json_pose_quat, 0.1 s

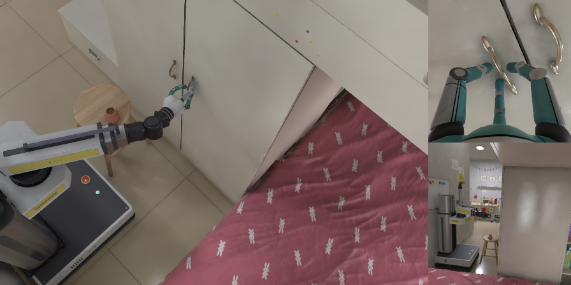R 703 -195 897, 96 19 -21, 8 53 84, 30, tips 0 -23 147, 20 11 146, -20 11 146. Camera 64 -782 2356, 34 22 -91, 69 -72 9
{"arm": {"position": [0.703, -0.195, 0.897], "rotation": [0.511, 0.319, 0.711, 0.363], "gripper": 0.030, "thumb": [0.000, -0.023, 0.147], "index": [0.020, 0.011, 0.146], "middle": [-0.020, 0.011, 0.146]}}

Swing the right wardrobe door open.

{"arm": {"position": [0.713, -0.192, 0.897], "rotation": [0.512, 0.319, 0.710, 0.364], "thumb": [0.000, -0.024, 0.147], "index": [0.020, 0.012, 0.147], "middle": [-0.020, 0.012, 0.147]}}
